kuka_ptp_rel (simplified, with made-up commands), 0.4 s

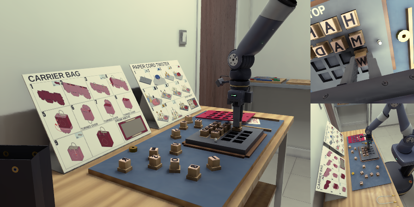R joints 24 39 101 0 40 -24, 427 -165 69, 0 0 -100, 0 -100 0, 22. Torso joints 511. Base. Camera 154 784 337, 54 -82 -20, -84 -55 -1

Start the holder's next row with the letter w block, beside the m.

PTP_REL {A1 0.12, A2 1.38, A3 0.15, A4 0.00, A5 -1.52, A6 -0.12}
GRIP(0.0)
